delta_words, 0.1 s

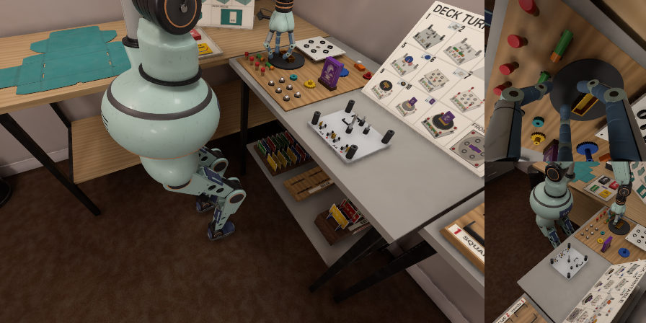R 146 428 909, 0 100 0, 88 0 47, 44, tips 0 -30 147, 26 15 147, -26 15 147. Base. Camera 1278, 1 77 64, 100 -2 0

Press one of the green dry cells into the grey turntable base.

R left 1 down 6 away 4 tipaway 1 cw 2 open 1t500500501i501500500m499500500 B500500500
